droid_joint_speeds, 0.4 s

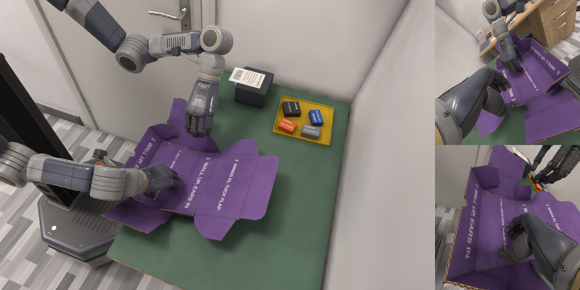R joints -9 23 7 79 31 -85 -58, 493 -65 837, -4 3 -100, 44 90 1, 40, tips 16 18 124, 21 73 125, 5 73 124, -12 76 122, -27 78 109. L joints 7 48 -10 64 48 -104 -74, 548 103 951, 0 -3 -100, -2 100 -3, 34, tips 15 -23 124, 21 -72 125, 4 -72 126, -12 -73 121, -27 -74 109. Torso joints 622. Base. Camera 779 -391 1605, -19 56 -81, 94 35 2

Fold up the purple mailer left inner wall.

[0.00, 0.00, 0.00, 0.00, 0.00, 0.00, 0.00, 0.73, 0.000, 0.000, 0.000, 0.000, 0.000, 0.000, 0.000, 0.000, 0.000, 0.000, 0.000, 0.000, 0.000, 0.000, 0.000, 0.02, -0.08, -0.04, -0.21, -0.06, 0.19, -0.22, 0.63, 0.000, 0.000, 0.000, 0.000, 0.000, 0.000, 0.000, 0.000, 0.000, 0.000, 0.000, 0.000, 0.000, 0.000, 0.000, 0.000, 0.000, 0.000, 0.000]
